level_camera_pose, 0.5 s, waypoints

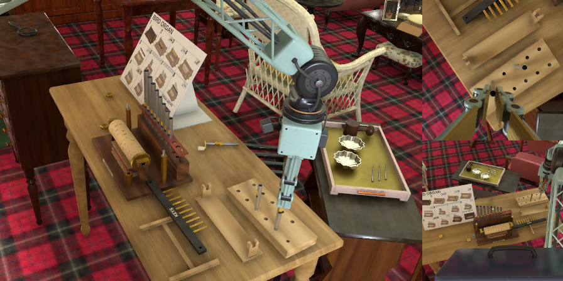R 229 728 827, 0 100 0, 19 0 98, 12. Camera 1648, 4 57 82, 100 -7 0
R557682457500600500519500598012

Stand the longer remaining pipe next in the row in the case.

R549660464500600500534500594009
